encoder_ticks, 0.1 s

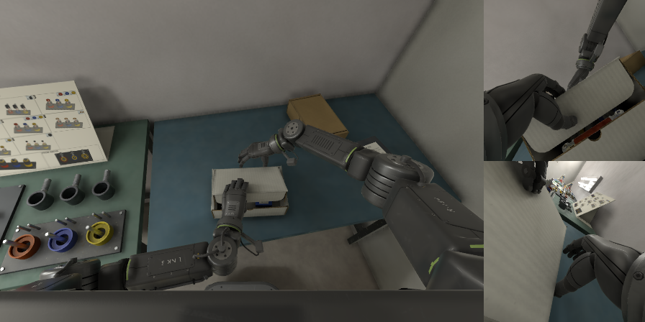R joints 55 21 -82 52 121 -51 -80, 532 -39 61, -9 20 -98, 9 98 19, 70, tips 13 -2 105, 18 81 105, 3 81 105, -10 81 102, -23 82 89. L joints 15 27 -79 111 -60 -68 98, 398 -9 120, 64 -21 -74, -75 2 -66, 38, tips 12 -15 104, 18 -65 105, 4 -65 105, -11 -64 103, -23 -63 92. Torso joints 845. Base. Head 0 56. Camera 124 0 703, 56 0 -83, 0 -100 0
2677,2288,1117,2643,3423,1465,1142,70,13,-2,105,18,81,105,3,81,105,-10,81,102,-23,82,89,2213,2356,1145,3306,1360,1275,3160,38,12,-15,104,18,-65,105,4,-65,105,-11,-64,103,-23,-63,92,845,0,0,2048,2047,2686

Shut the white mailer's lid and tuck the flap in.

2676,2288,1117,2645,3423,1469,1145,68,18,0,105,18,81,105,3,81,105,-10,81,102,-23,82,89,2205,2353,1176,3343,1481,1265,3079,22,12,-20,104,18,-61,105,4,-63,105,-10,-64,102,-23,-62,92,845,0,0,2048,2047,2686
